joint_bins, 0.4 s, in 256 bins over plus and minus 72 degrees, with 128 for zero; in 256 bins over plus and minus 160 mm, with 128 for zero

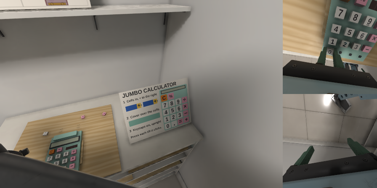R joints -3 28 -51 52 -163 22 -102, 40 -337 445, 1 0 -100, 62 79 0, 110. L joints -3 107 -53 134 -137 33 93, 136 451 840, 0 0 -100, 50 -87 1, 21. Torso joints 506. Base. Head 12 41. Camera 112 18 1439, 74 16 -66, 21 -98 0

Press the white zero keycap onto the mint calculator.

128 128 128 128 128 128 128 255 128 128 128 128 128 128 128 84 128 128 128 128 128 128
